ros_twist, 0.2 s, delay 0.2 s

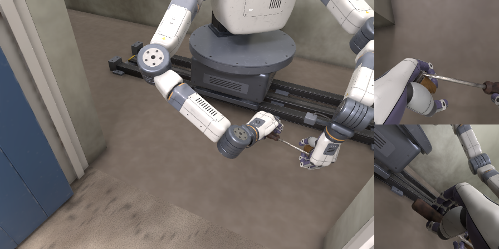R 443 -102 143, -18 59 -79, -47 65 59, 20, tips 16 27 125, 22 62 125, 5 61 125, -12 59 122, -28 59 109. L 535 -15 111, -70 8 -71, -67 29 69, 19, tips 16 -21 125, 22 -52 99, 3 -58 116, -12 -50 94, -21 -36 86. Base. Camera 977 -542 746, -71 22 -67, 29 96 1

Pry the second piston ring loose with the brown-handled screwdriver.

right_twist: {linear: {x: 0.007, y: 0.003, z: 0.001}, angular: {x: 0.00, y: 0.00, z: 0.00}}
right_gripper: {position: 0.005}
right_thumb: {thumb_x: 0.000, thumb_y: 0.000, thumb_z: 0.000}
right_index: {index_x: 0.000, index_y: 0.000, index_z: 0.000}
right_middle: {middle_x: 0.000, middle_y: 0.000, middle_z: 0.000}
right_ring: {ring_x: 0.000, ring_y: 0.000, ring_z: 0.000}
right_little: {little_x: 0.000, little_y: 0.000, little_z: 0.000}
left_twist: {linear: {x: 0.000, y: 0.000, z: 0.000}, angular: {x: 0.00, y: 0.00, z: 0.00}}
left_gripper: {position: 0.005}
left_thumb: {thumb_x: -0.011, thumb_y: -0.031, thumb_z: 0.000}
left_index: {index_x: 0.000, index_y: 0.000, index_z: 0.000}
left_middle: {middle_x: 0.000, middle_y: 0.000, middle_z: 0.000}
left_ring: {ring_x: 0.000, ring_y: 0.000, ring_z: 0.000}
left_little: {little_x: 0.013, little_y: 0.026, little_z: -0.029}
cmd_vel: {linear: {x: 0.000, y: 0.000}, angular: {z: 0.00}}
